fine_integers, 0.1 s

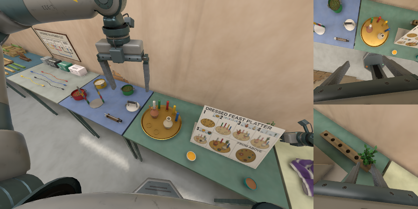R 532 -708 77, 56 10 -82, 18 -98 0, 43. L 454 146 472, 0 0 -100, 0 -100 0, 128. Base. Camera 132 5 741, 66 7 -75, 10 -99 0
53230,-70814,7685,-29330,-2651,-9199,4251,45445,14638,47150,-31404,0,25,12800,0,0,0

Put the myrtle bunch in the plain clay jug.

54825,-70563,5820,-29351,-2643,-9199,4251,45513,14625,47120,-31413,-4,18,12800,-17,0,1
